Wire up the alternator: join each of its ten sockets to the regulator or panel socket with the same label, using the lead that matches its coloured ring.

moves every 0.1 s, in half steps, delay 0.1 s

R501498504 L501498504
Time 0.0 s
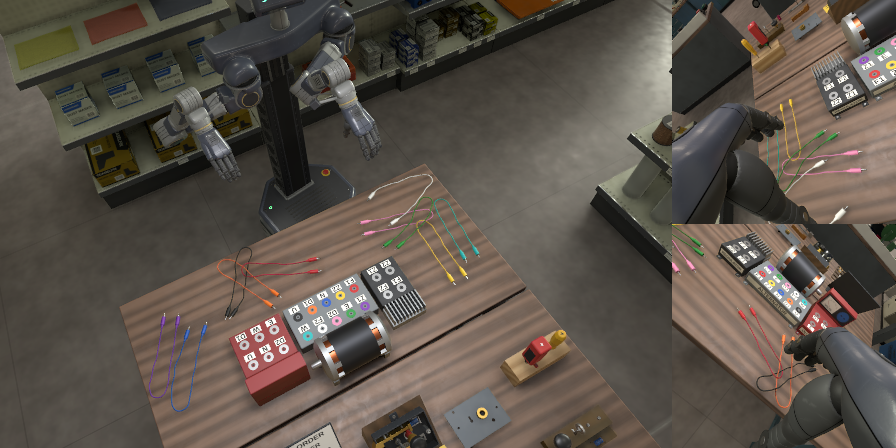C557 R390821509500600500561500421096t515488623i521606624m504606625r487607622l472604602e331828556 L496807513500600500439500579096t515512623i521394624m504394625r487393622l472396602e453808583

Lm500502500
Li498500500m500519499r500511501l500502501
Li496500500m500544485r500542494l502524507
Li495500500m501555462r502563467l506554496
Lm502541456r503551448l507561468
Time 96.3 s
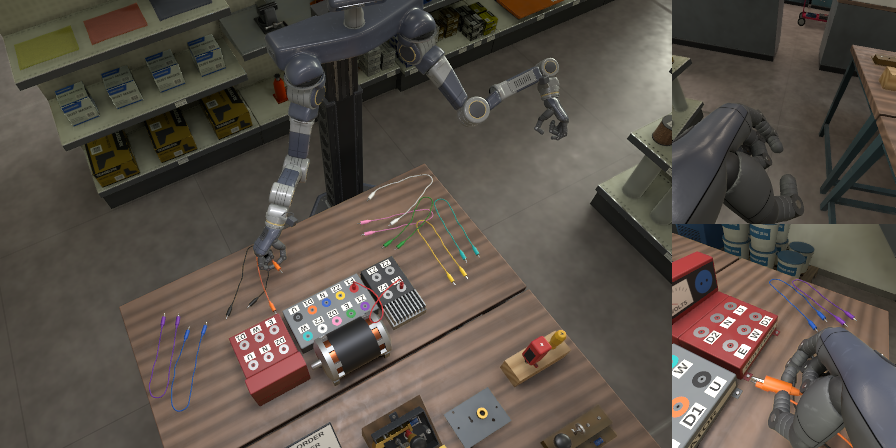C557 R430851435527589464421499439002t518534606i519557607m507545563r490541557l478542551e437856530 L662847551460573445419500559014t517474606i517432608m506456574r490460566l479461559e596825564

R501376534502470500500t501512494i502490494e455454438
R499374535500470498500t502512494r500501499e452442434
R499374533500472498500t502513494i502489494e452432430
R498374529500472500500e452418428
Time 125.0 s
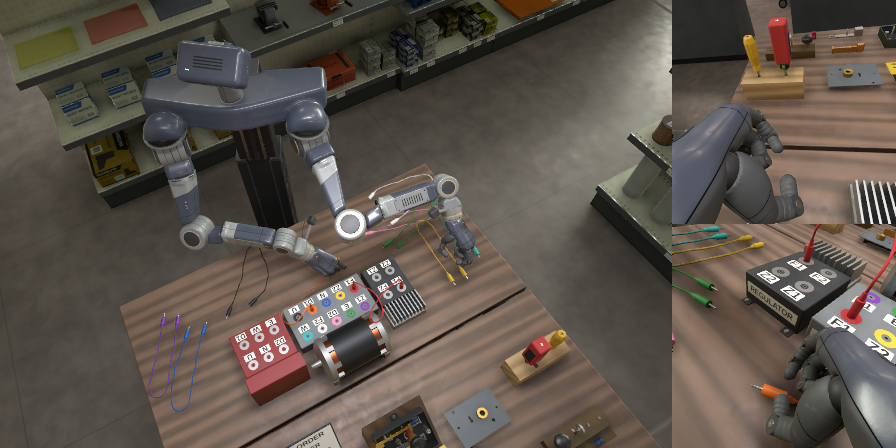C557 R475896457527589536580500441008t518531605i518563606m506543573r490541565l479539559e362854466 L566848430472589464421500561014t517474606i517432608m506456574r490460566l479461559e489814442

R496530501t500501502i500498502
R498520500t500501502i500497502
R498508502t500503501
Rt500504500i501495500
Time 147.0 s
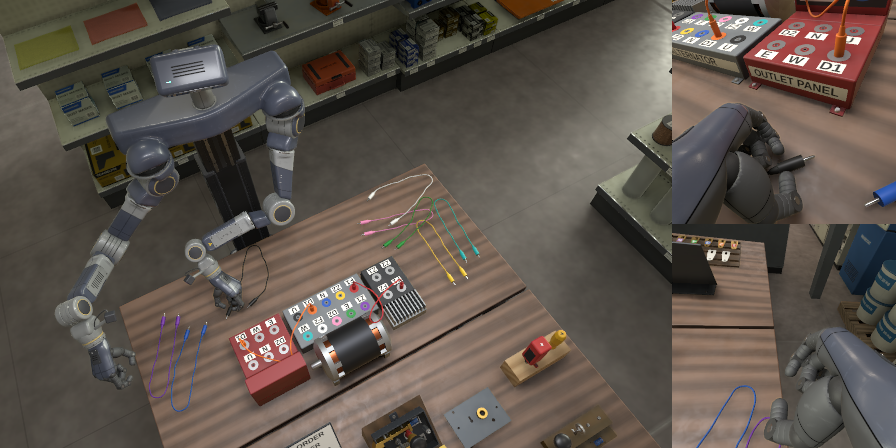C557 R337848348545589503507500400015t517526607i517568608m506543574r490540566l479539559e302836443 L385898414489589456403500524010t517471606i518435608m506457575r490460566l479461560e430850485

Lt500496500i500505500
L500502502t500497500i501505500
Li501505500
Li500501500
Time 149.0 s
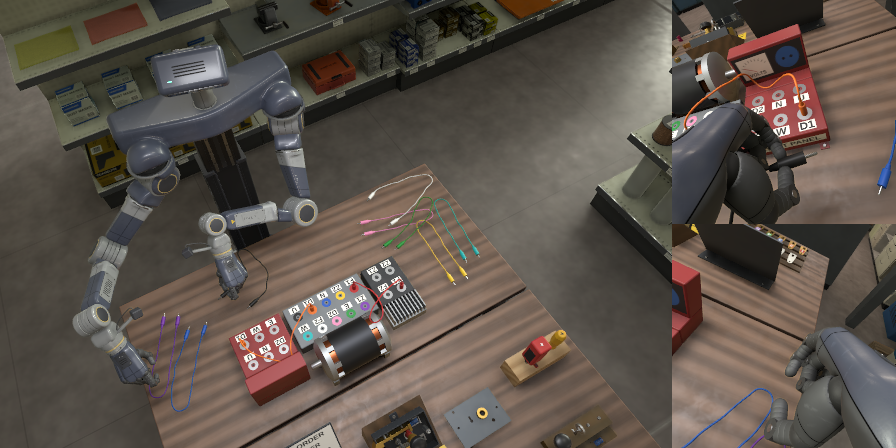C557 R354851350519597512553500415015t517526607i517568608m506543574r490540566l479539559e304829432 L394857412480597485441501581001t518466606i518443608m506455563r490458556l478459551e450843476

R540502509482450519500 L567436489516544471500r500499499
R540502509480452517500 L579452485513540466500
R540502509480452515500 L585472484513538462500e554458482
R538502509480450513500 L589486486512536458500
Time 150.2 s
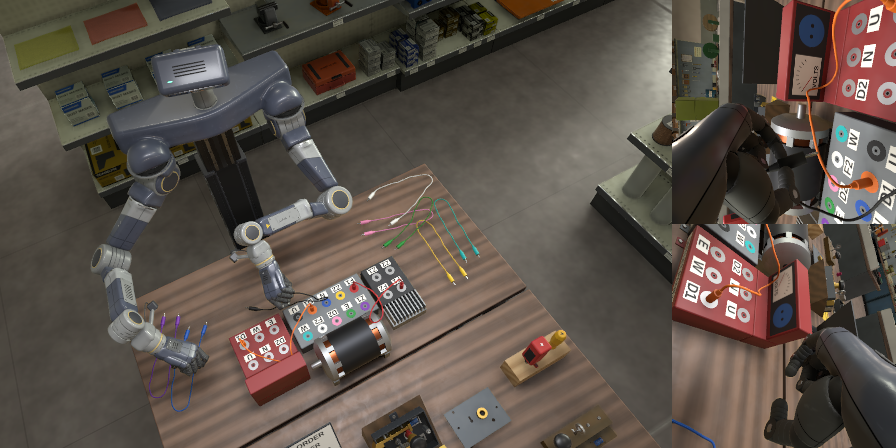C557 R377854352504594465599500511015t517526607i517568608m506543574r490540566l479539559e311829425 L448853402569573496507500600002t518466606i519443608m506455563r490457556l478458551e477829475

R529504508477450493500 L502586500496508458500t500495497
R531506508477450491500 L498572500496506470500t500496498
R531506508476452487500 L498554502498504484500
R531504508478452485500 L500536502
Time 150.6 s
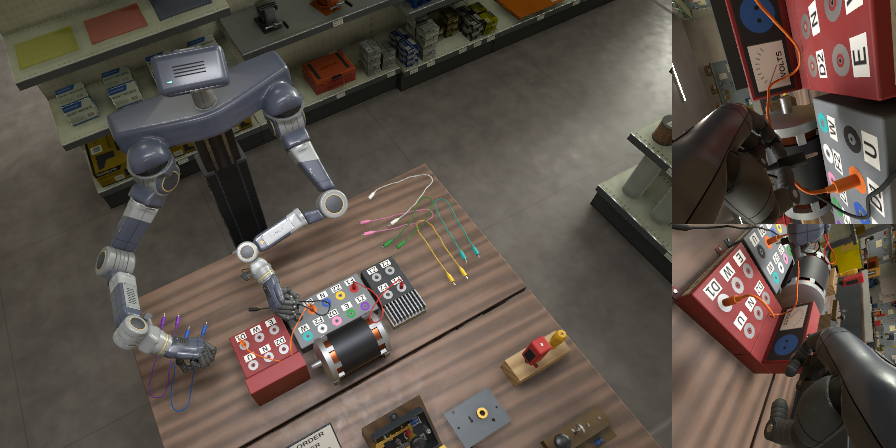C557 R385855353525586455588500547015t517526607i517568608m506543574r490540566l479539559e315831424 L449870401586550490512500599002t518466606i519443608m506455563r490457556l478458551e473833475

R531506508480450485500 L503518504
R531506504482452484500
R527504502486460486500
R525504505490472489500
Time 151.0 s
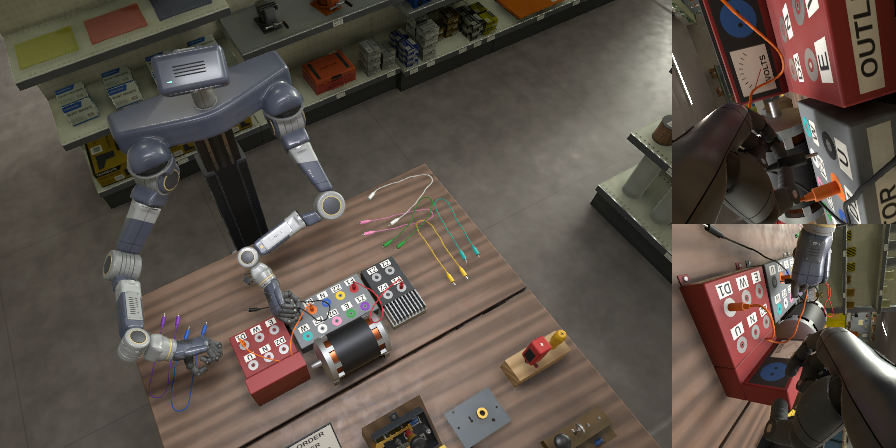C557 R392856353550575456566499575015t517526607i517568608m506543574r490540566l479539559e321830421 L449874402586550489512500599002t518466606i519443608m506455563r490457556l478458551e473834476

R521502505493486495500
R515500504498496498500e507492491
R509498505
hold
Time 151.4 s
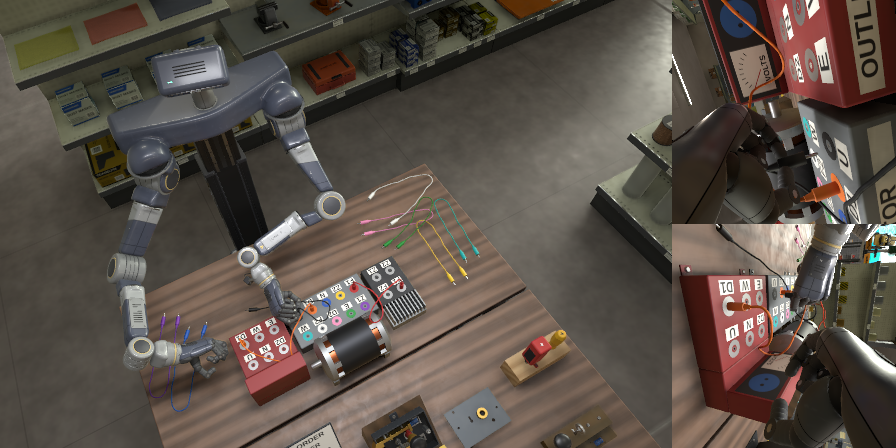C557 R396857354557571459558500581015t517526607i517568608m506543574r490540566l479539559e323830419 L449874401586550489512500599002t518466606i519443608m506455563r490457556l478458551e473834476

L500500502
hold
L500500502498500500500t501495497i501506497
L497506505492498501500t501492496i501508496
L493512505486498502500
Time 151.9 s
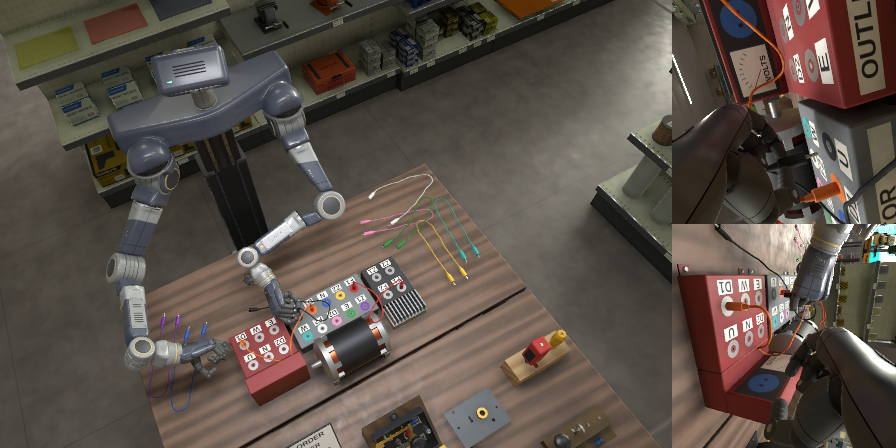C557 R396857354557571459559499581015t517526607i517568608m506543574r490540566l479539559e323830419 L449874401586550489512501599001t518466606i519443608m506455563r490457556l478458551e472834476

L495510505488500502500t501491496i502510495
L498508502
L500508502
L501510504
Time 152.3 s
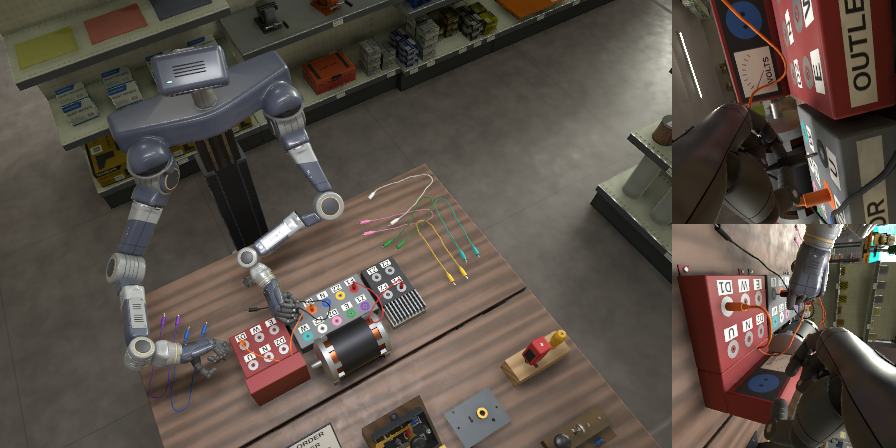C557 R396857354557571459559499581015t517526607i517568608m506543574r490540566l479539559e323830419 L448877401586550486512507599001t518466606i519443608m506455563r490457556l478458551e471836477

L501510504
L501512504
L501514506t502489495
L499514506t502487493i501512493
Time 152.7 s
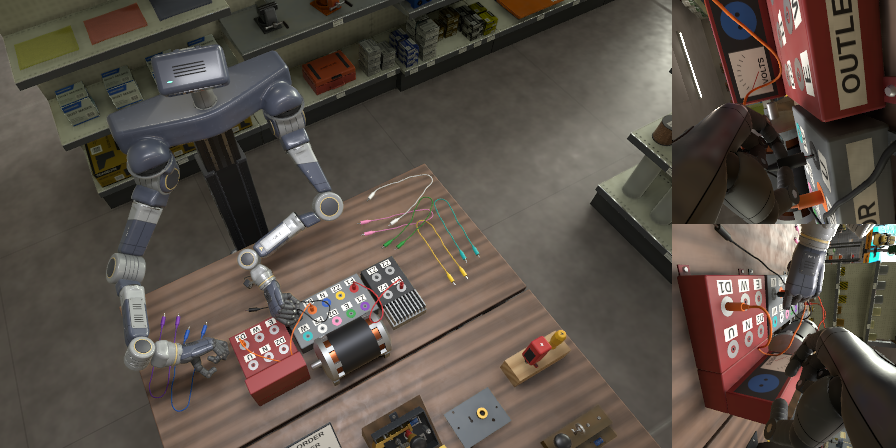C557 R396857354557571459559499581015t517526607i517568608m506543574r490540566l479539559e323830419 L448879402586550486512508599001t517466606i519443608m506455563r490457556l478458551e471837477

L501510504t502485492i502514492
Lt503484491i501517489
Lt504483491i498519486
Lt506481489i503520485
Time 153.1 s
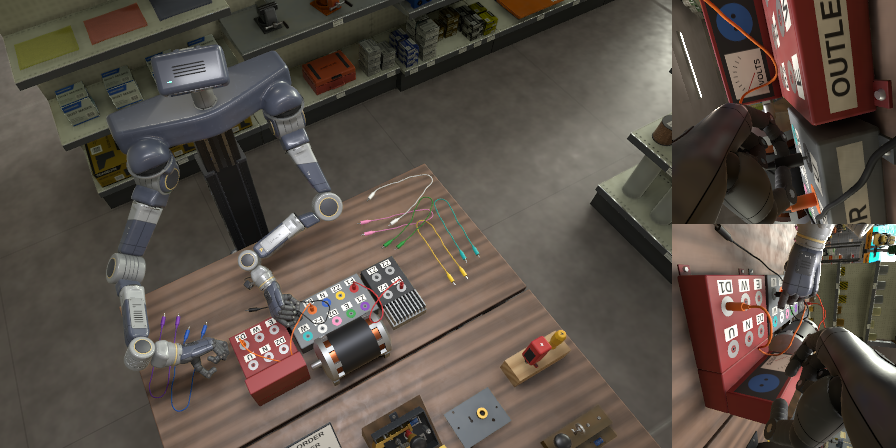C557 R396857354557571459559499581015t517526607i517568608m506543574r490540566l479539559e323830419 L448880402586550486512508599001t515465605i519443608m506455563r490457556l478458551e471837478

Li504519486
hold
Lt506481489
Lt504488494i502513492
L500504500t501498499i501503499
L498504500t500501500i500499500
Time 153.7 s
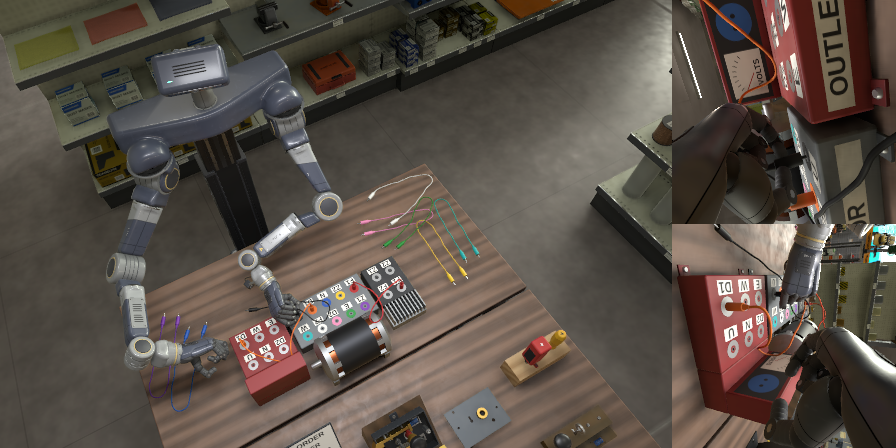C557 R396857354557571459559499581015t517526607i517568608m506543574r490540566l479539559e323830419 L448880402586550486512508599001t515465605i521443609m506455563r490457556l478458551e470837478

Lt500503500i499498500
L501492504504500499500t500504501i499497499e503490492
L501472504510500499500t500506501i499494499m500500502r500501501l500501501
L500462502514500498500t501504500i498494499m500501506r500501502
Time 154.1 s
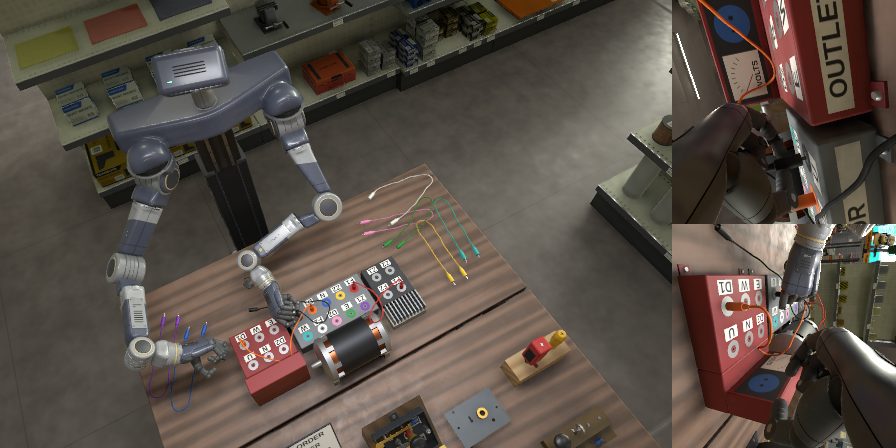C557 R396857354557571459559499581015t517526607i517568608m506543574r490540566l479539559e323830419 L447878402586550488512504599007t515469606i519438608m506455563r490457556l478459551e471835476

L501476504t502501500i499497500m500502507r500501505l501502505
Lm500501507r500501504l501501504
Lm500500505r500501506l501502504
Lm500500504r500501505l500501504
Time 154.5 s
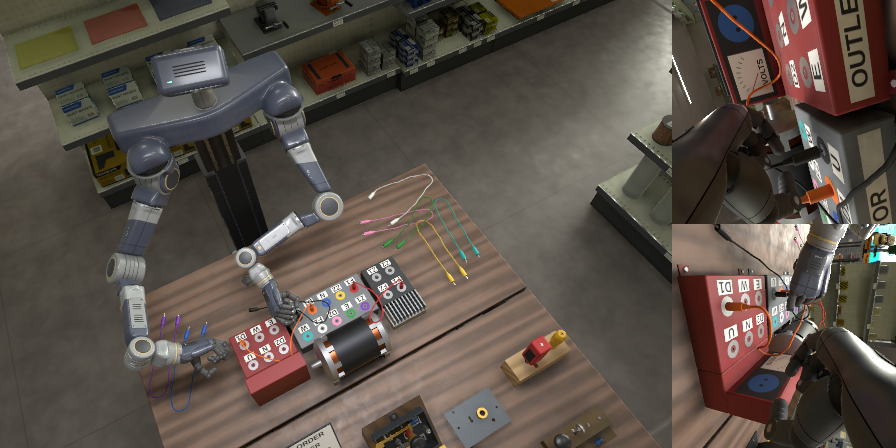C557 R396857354557571459559499581015t517526607i517568608m506543574r490540566l479539559e323830419 L447875402586550490512500599009t517470606i518435608m506457572r490459561l479461556e471834475

Lt500495501i500505500r500501505l500500504
L502500502
L504500499t500496500i500505500
Li501505500
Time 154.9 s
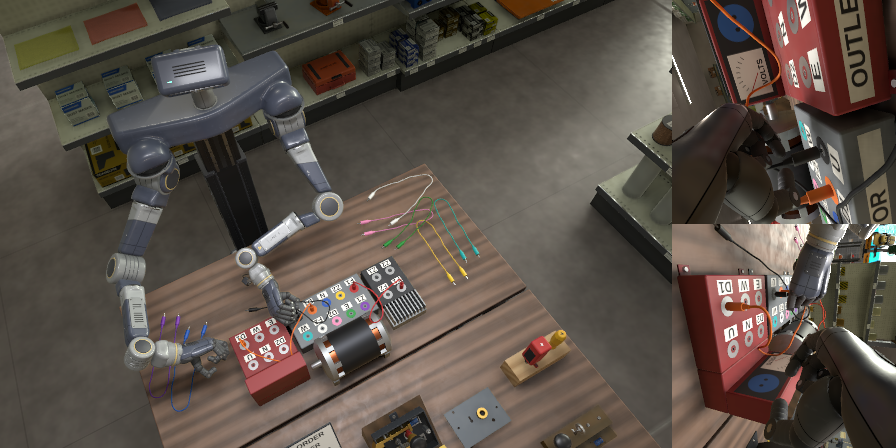C557 R396857354557571459559499581015t517526607i517568608m506543574r490540566l479539559e323830419 L448875402586550490512500599002t517466607i518440608m506457574r490460566l478461559e471834475

L502500502i501505500
Lt501499500i501506500
L501500504t500498500i500505499
L501500504t500497500i500502499
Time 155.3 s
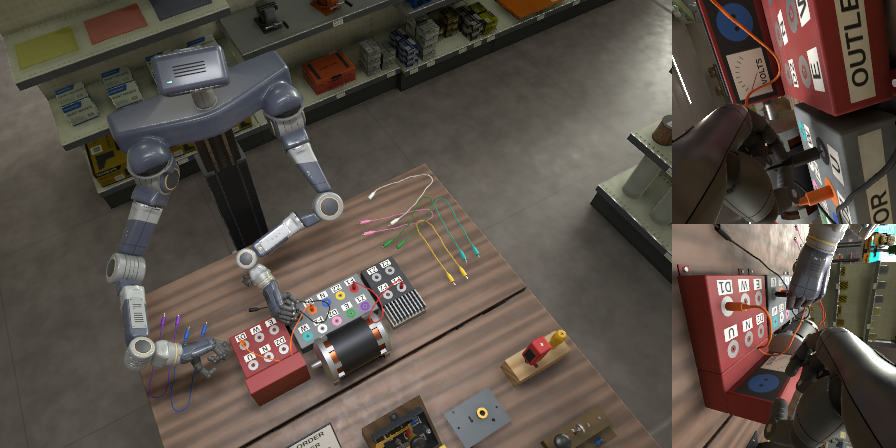C557 R396857354557571459559499581015t517526607i517568608m506543574r490540566l479539559e323830419 L448876401586550490512500599000t517465607i519446609m506457574r490460566l478461560e471834475

Lt500499499i500503498
Lt501490494i502511493m500499498r500499498l500500498
L500502502t503483489i504517488m500500497r500500497l501500497
Lt503480487i504519486m500500497
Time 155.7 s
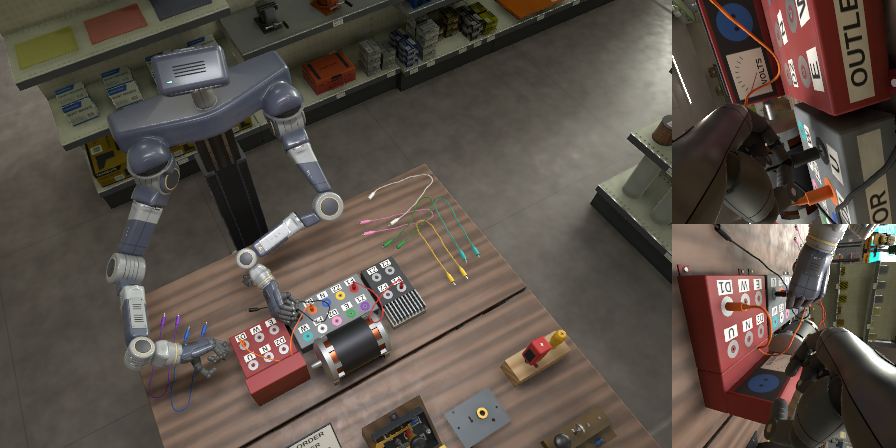C557 R396857354557571459559499581015t517526607i517568608m506543574r490540566l479539559e323830419 L448876401586550490512500599000t518463605i520447608m506456572r490460564l479461558e471834475

L499506504t503481488m500500497r500500497l501499497
L499510506m500500497r500500497
L499514508m500500497r500500497l500500498
L499518508m500500497r500500497l500500498
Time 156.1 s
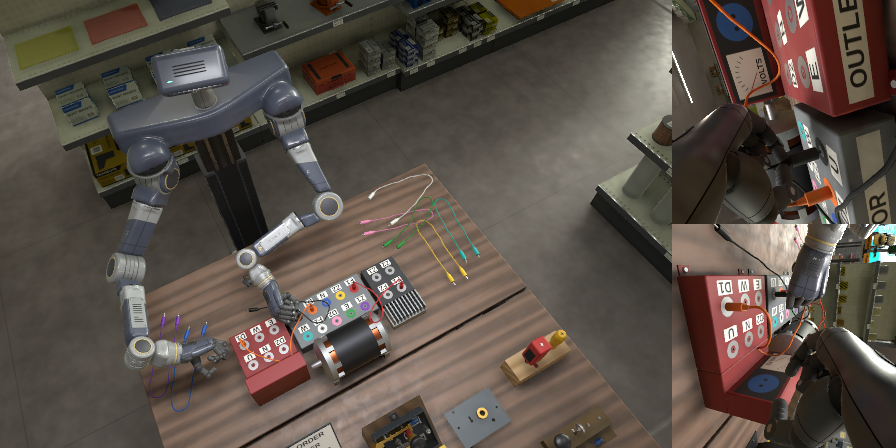C557 R396857354557571459559499581015t517526607i517568608m506543574r490540566l479539559e323830419 L448876402586550489512501599000t517462605i519447607m507457568r490460561l479460555e471835476

L501522508
L501524508m500500497r500499497l500499498
L501524510
L500526512
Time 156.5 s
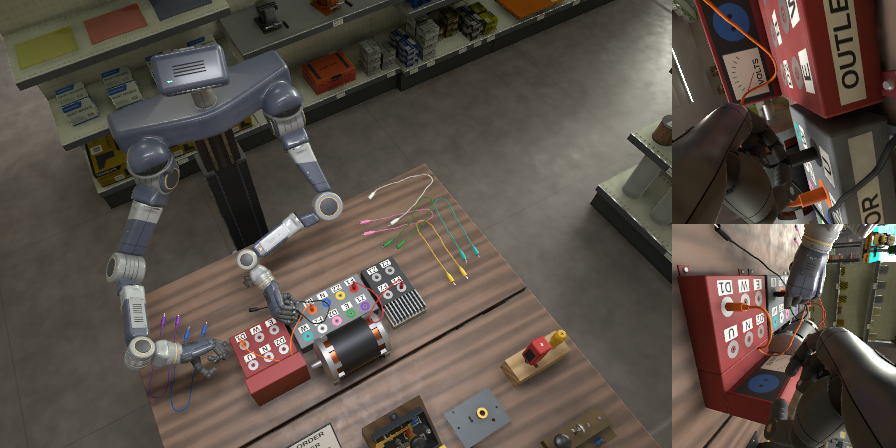C557 R396857354557571459559499581015t517526607i517568608m506543574r490540566l479539559e323830419 L448878402586549489512502599000t516462604i519447607m507456565r491459558l479459552e471835476

L500530512m500499498r499499499l500499498
hold
R502500500
Lm500499499r500499499
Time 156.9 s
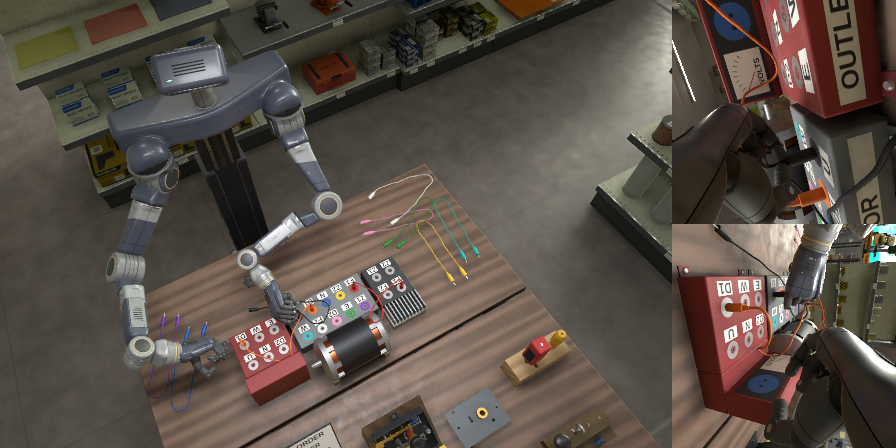C557 R396857354557571459559500581015t517526607i517568608m506543574r490540566l479539559e323830419 L448878402586549489511502599000t516462604i519446607m507455563r490458557l478458551e471836476

hold
R498498500 L497522510
R486496500 L497504506
R470494502500504500500 L496492503t504484491i504518489m500500501r500499500l500500501
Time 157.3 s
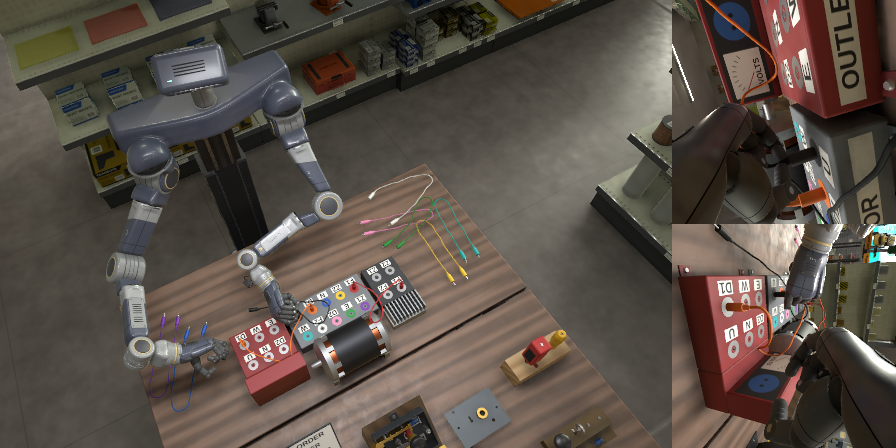C557 R395857354557571459559499581015t517526607i517568608m506543574r490540566l479539559e322830419 L448878402586550490511501599000t516462604i519447607m507455563r490458556l478458551e471835476

R454492504500514500500 L496488503t503492497i502508494m500502503r500501502
R442490506500528502500 Lt501503501i499494499m500501508r500502506l501502505
R434488507500540502500 L499490504t500509502i498487500m499500508r500502508l501502507
R431490510500550502500e456530563 L501488504t499511502i498487500m500500506r500501507l501502506
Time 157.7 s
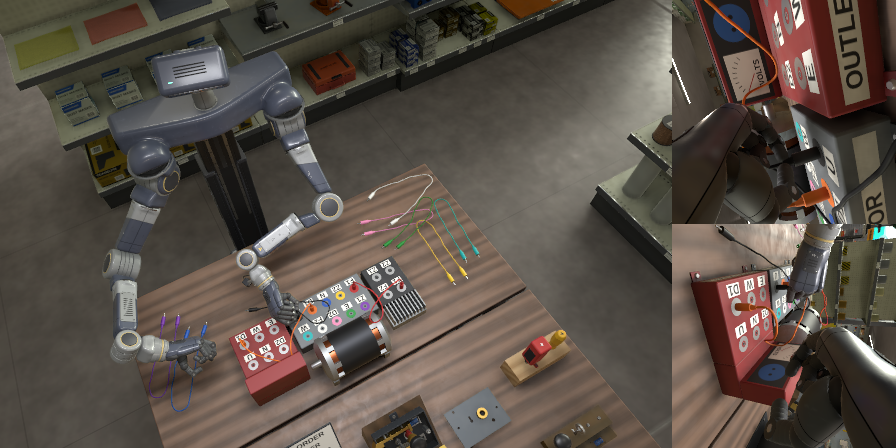C557 R383855354548572449573500568015t517526607i517568608m506543574r490540566l479539559e314834428 L448876402586550490512500599001t518465606i519442607m506456569r490460562l479460555e471835476

R430490508502554502500e461530566 L502490502i498491501m500500502l500501504
R434490505502554500500e473530564 L498490502t499503499i499498500m500500502r500500502l500500502
R434492503500552500500 L490484503t500500499m500500503l500500501
R432490503500554500500 L478474505501500506500t500499499i500501500
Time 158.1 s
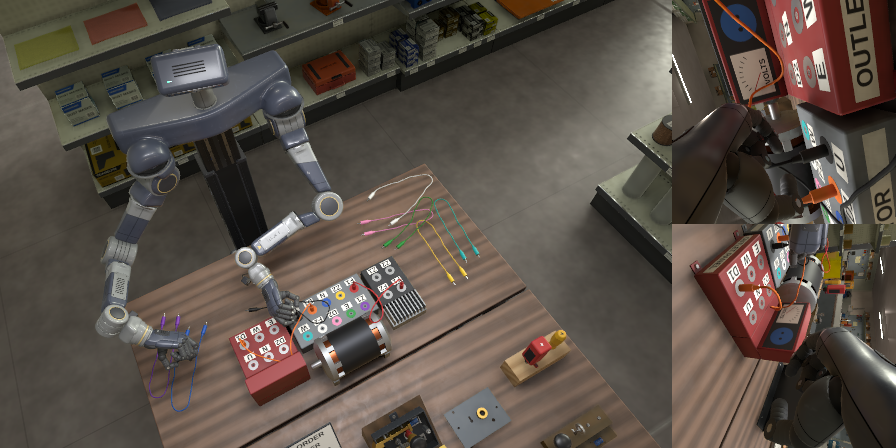C557 R367854354524573435594499534015t517526607i517568608m506543574r490540566l479539559e308841443 L447873402586550490512500599013t517473607i517434607m506456573r490460566l479461559e471834475

R432490503500554500500 L467460507502498516500e492486483
R432490503500554502500 L457448510502494528500
R432490503500554502500 L450446515502492544500
R434490501500554500500 L443452524504492554500
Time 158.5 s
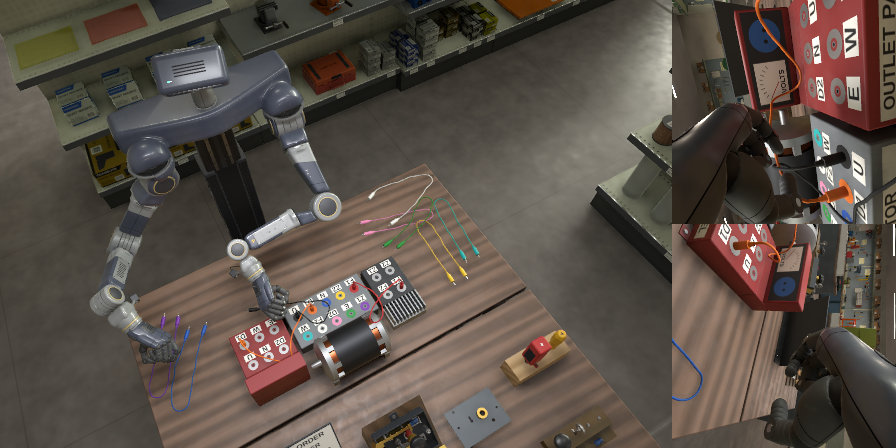C557 R350852354495573432600500493015t517526607i517568608m506543574r490540566l479539559e308847453 L437864404574567494508500600012t517472606i517434607m506456574r490460566l479461559e469832473

R434490501500554500500 L440460531504492556500
R434490501500554500500e505510520 L441480537502492556500
R431490500500554500500 L445506538502492556500
R433490499500552500500 L454532535500492557500e503546548
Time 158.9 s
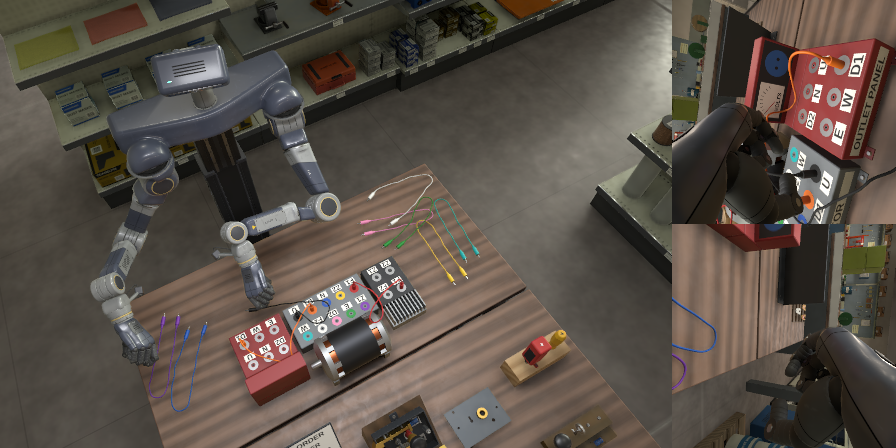C557 R334850354469573439589499454015t517526607i517568608m506543574r490540566l479539559e309850458 L423861411539592499502500600012t517472606i517434607m506456574r490460566l479461559e467838476

R439490500500554502500 L471558526500490557500
R449490499500550502500 L486574518500490559500
R464494499500540500500 L497580510498492559500
R476496501500526500500 L503578508496492557500
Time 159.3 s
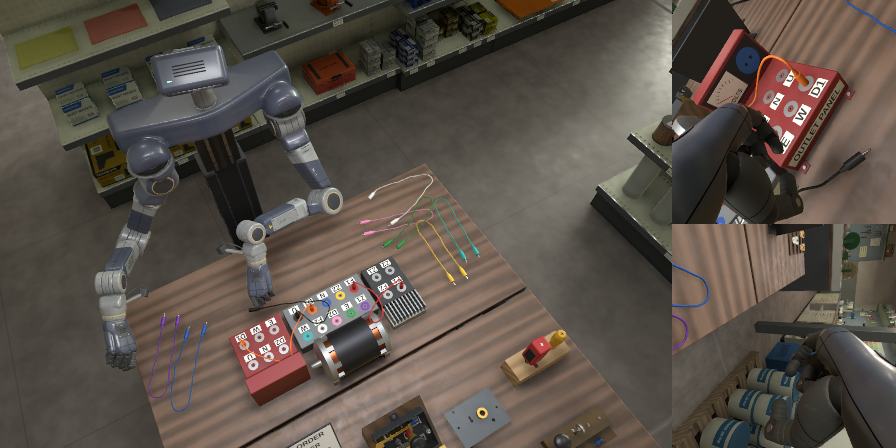C557 R322848354450573454567500426015t517526607i517568608m506543574r490540566l479539559e312851457 L417876415497600500495500600012t517472606i517434607m506456574r490460566l479461559e468851495

R488496502500512500500 L505574507496492555500
L505564505493492551500e473536593
L505550503494494541500
L505532503496496529500
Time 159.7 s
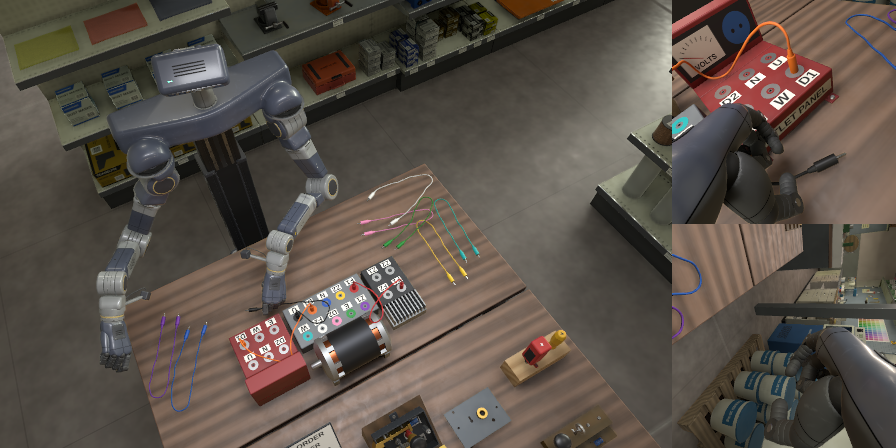C557 R320848354447573457563500422015t517526607i517568608m506543574r490540566l479539559e312851456 L416890415460592496490500599012t517472606i517434607m506456574r490460566l479461559e463860515

L504514501
L502502502
hold
hold
R501498504 L464502499500498500500i500501500
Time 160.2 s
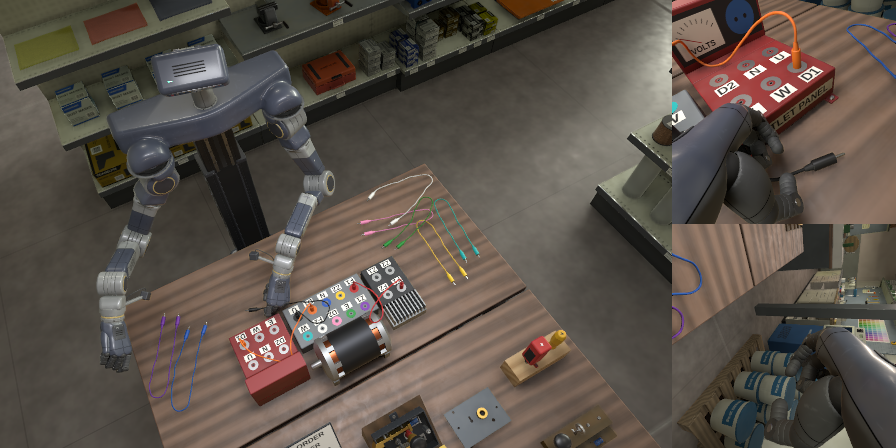C557 R320848354447573457563500422015t517526607i517568608m506543574r490540566l479539559e312851456 L416892415455589495489500599012t517472606i517434607m506456574r490460566l479461559e462860518

L435508497500496500500t500495498i501505498m500500498r500500499l500500499
L449520499t500498499i500502499m500500499r499500500l501500500
L484528500t501494498i501505498m500500498r500500498l500500498
L500530502t500501501i500498501m500500501r500500501l500500501
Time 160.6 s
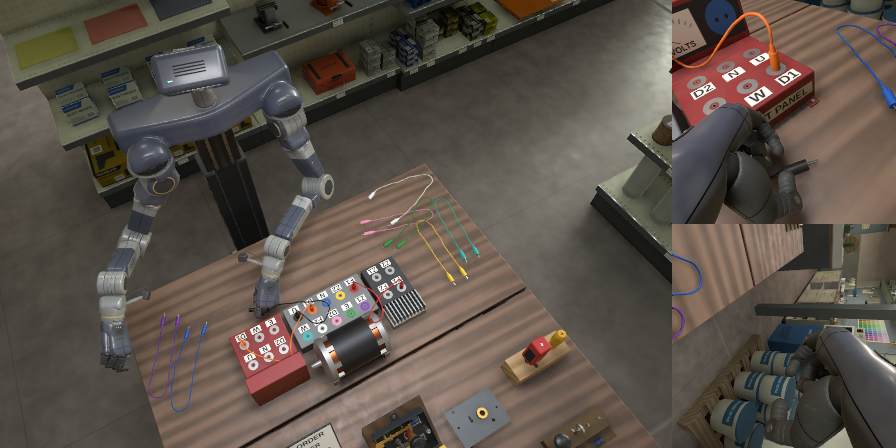C557 R320848354447573457563500422015t517526607i517568608m506543574r490540566l479539559e312851456 L407895414455589495487500599008t517469605i518437606m507456573r490460565l479461559e460860515

L503528504t500499502i500502502
L501518504t500498502i500503502
L500508502
Lt500496500i501505500
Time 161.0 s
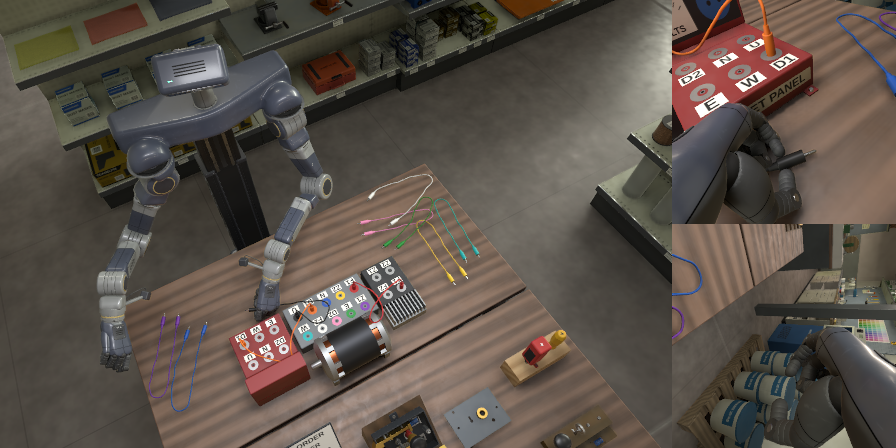C557 R320848354447573457563500422015t517526607i517568608m506543574r490540566l479539559e312851456 L407900414455589494487500599004t518467607i518439608m507456574r490460566l478461560e459861515

Lt499498500i500503500
Lt500497498i501505498m500500499r500500499l500500499
Lt500491495i501509495m500500497r500500497l501500497
Lt501487493i502512493
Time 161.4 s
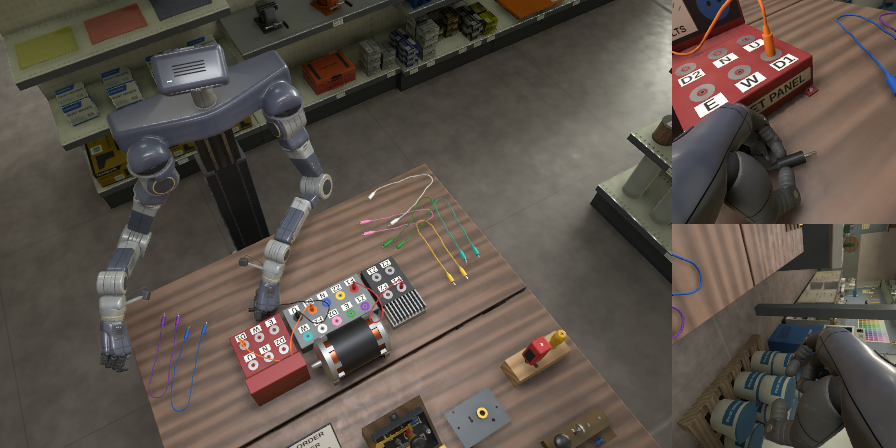C557 R320848354447573457563500422015t517526607i517568608m506543574r490540566l479539559e312851456 L407900414455589494487500599002t518466606i519442608m507456573r490460566l478461559e459861515

Lm500500497r500500497l501499497
Lm500500497r500500497l501500497
L503496504m500500497l500500498
L502480502i502512494m500500497r500500497l500500498
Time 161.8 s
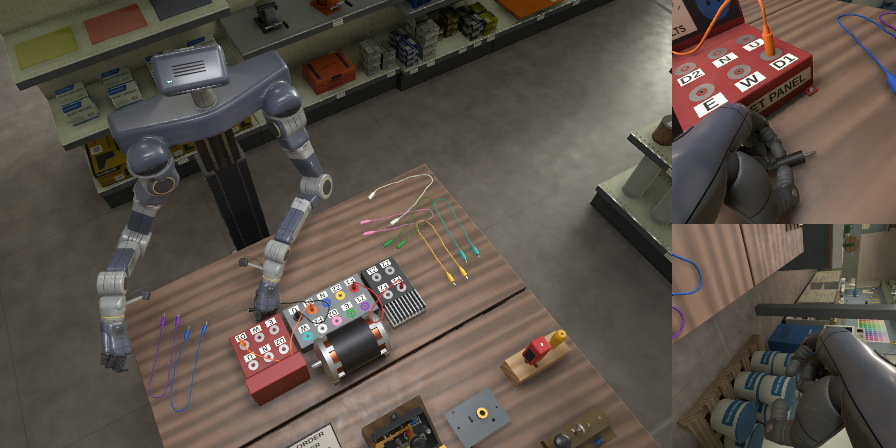C557 R320848354447573457563500422015t517526607i517568608m506543574r490540566l479539559e312851456 L407900414455589494487500599000t518465606i518442607m507456569r490460561l479461555e459861515

L502458500t501491495i502510495m500500497r500500497l500500498
L504436497499504494500t500495497i501506497m500500497l500499498
L504418497502510486500t500495498m500500497r500499497l500499498e537478448
L503396495503516475500t500494498i501507497m500500497e551462418
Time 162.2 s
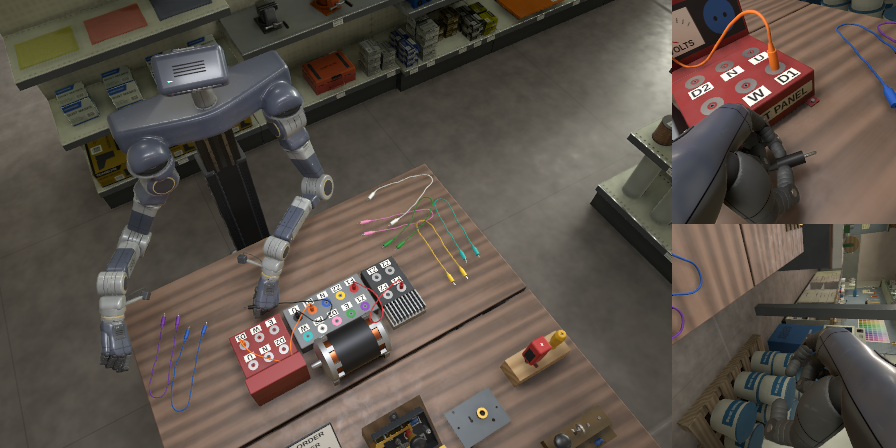C557 R320848354447573457563500422015t517526607i517568608m506543574r490540566l479539559e312851456 L408890414458591495489500599001t518465606i518442608m507456566r490460559l479460553e463858510

L505382491502520471500t501492497i502508496m500499498l500499499e549446400
L505376489500520470500t501491495i502509495r500499499l500499499e540434395
L507376489498520470500t501489495i502510495m500499499e532424395
L510378488498520470500t502488494i502511494r499499499
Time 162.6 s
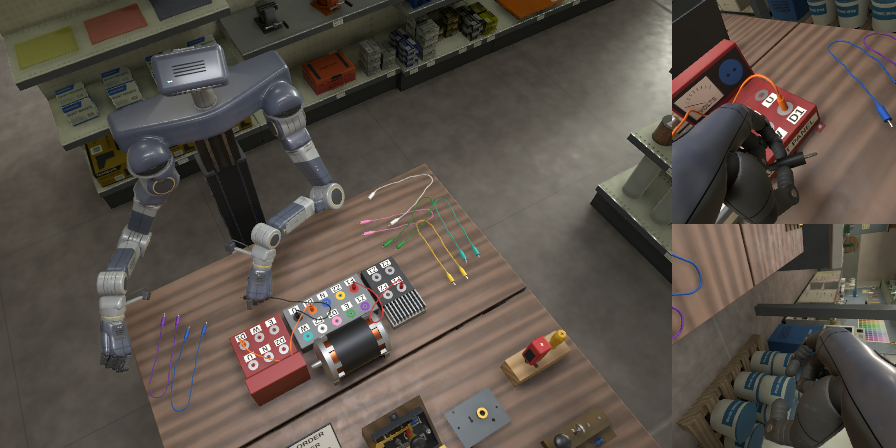C557 R320848354447573457563500422015t517526607i517568608m506543574r490540566l479539559e312851456 L409865411478598500504501600001t517465606i519443608m507455563r490459557l478459551e472845488

L514380486498520470500r499499499
L518380481496520470500t502489495r500498499
L519382479496520470500t501493497i498507496e506400428
L521382479494520471500t501495497i497505497
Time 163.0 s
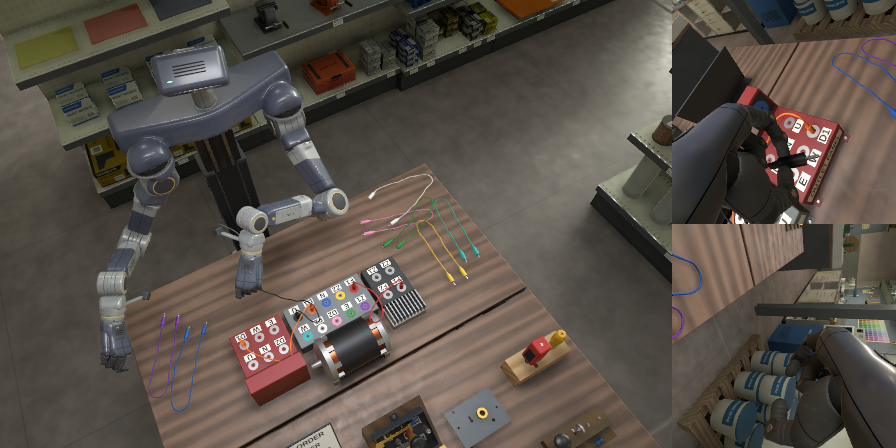C557 R320848354447573457563500422015t517526607i517568608m506543574r490540566l479539559e312851456 L413839407501600499519501598001t517465606i523443608m507455563r490457556l478458551e474825470

L521382479492520471500t502494497i498506497
L521384479490520471500t502492496i500508496
L520392469490520471500t501491496
L517418447488520471500t501494497i501505497
